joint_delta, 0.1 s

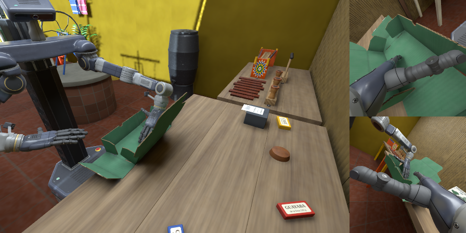R joints 85 62 -80 98 114 -61 -56, 466 -249 859, 25 38 -89, 51 73 46, 96, tips 122 1 31, 27 143 97, 4 153 102, -17 146 97, -39 123 85. L joints 3 82 -64 15 89 -86 -86, 648 95 786, 3 17 -98, 8 98 17, 96, tips 122 -1 31, 27 -144 96, 4 -156 99, -18 -145 97, -39 -123 85. Torso joints 437. Base. Camera 1078 -469 1334, -41 74 -53, 87 49 1

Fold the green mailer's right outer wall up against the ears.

R427487566378585465405500t500500500i499501499m500499500r500501498l500501500 L480502482478480504510500t500500500i500499500m499515515r500500500 B500500500
